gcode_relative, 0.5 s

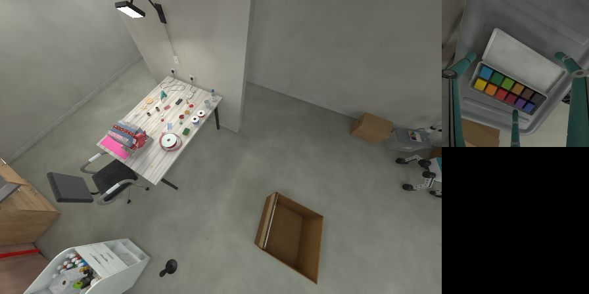R 539 127 274, 0 0 -100, -100 6 0, 175, tips 0 -96 200, 83 48 200, -83 48 200. Base. Camera -1266 2497 2297, 42 16 -89, 26 -96 -5

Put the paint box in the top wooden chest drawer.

G91 G1 X0.5 Y-0.1 Z0.0 A0.0 B0.0 C0.0 S153.9
M100 (thumb) 0.0 11.6 0.2
M100 (index) -9.0 -5.3 0.3
M100 (middle) 9.0 -5.3 0.3
